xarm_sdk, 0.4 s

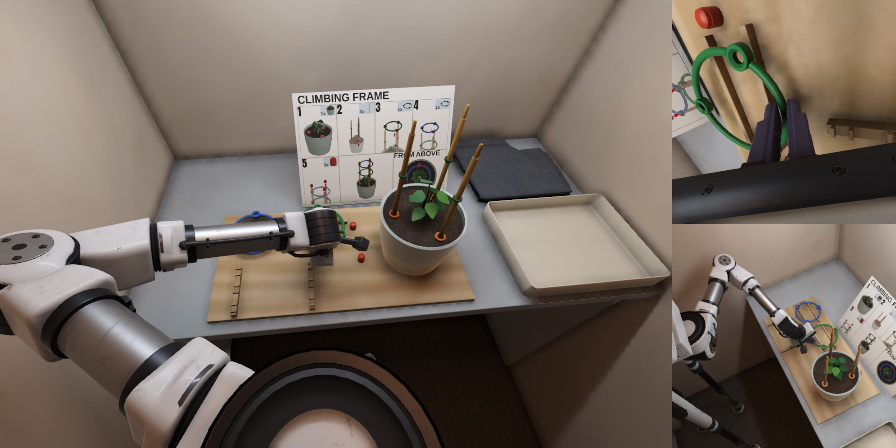R 672 -12 846, 47 0 -88, -88 1 -47, 8. Camera 245 -7 1463, 62 -6 -78, -10 -100 0
arm.set_servo_cartesian([671.6, -12.4, 846.1, -152.2, 0.1, -90.4])
arm.set_gripper_position(65)

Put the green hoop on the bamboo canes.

arm.set_servo_cartesian([668.5, 3.2, 916.0, -152.2, 0.2, -91.7])
arm.set_gripper_position(0)
